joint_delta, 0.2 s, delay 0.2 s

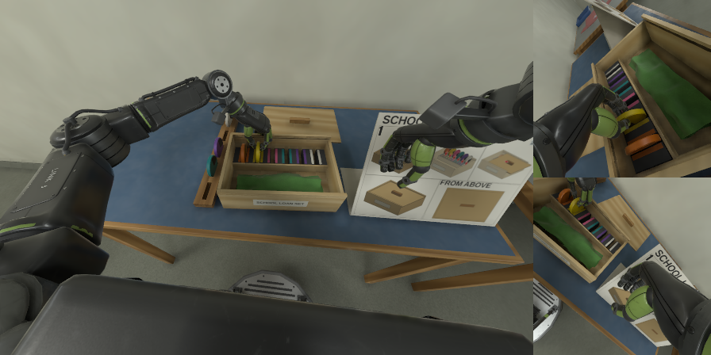R joints 98 69 -69 134 92 -94 53, 345 -232 227, -21 -6 -98, 95 20 -22, 34, tips 15 23 124, 21 71 125, 4 71 125, -13 72 122, -28 74 109. L joints 81 33 -80 77 106 -67 -47, 537 85 90, 1 2 -100, -7 100 2, 7, tips 15 -36 124, 23 -58 125, 6 -58 125, -10 -42 56, -22 -42 51. Torso joints 360. Base. Camera 95 7 519, 59 6 -81, 11 -99 0

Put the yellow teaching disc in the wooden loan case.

R499500499499499500499501t500500500i500500500m500500500r500500500l500500500 L485494497487496511486493t502481493i499510497m500508496r500500500l500500500 B500500500
